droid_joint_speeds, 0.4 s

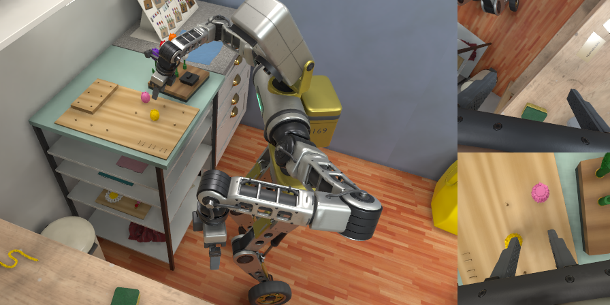R joints 75 65 -71 119 -111 95 80, 436 -299 106, 27 -15 -95, -48 -88 0, 44. L joints 28 115 -15 115 116 -94 16, 291 431 234, 0 0 -100, 0 100 0, 110. Torso joints 415. Base. Camera 342 889 1056, -11 -67 -74, -99 11 5

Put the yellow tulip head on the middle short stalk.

[-0.05, -0.39, -0.10, -0.12, -0.24, 0.04, 0.19, 0.60, 0.00, 0.00, 0.00, 0.00, 0.00, 0.00, 0.00, 0.00, 0.000, 0.000, 0.000, 0.000]
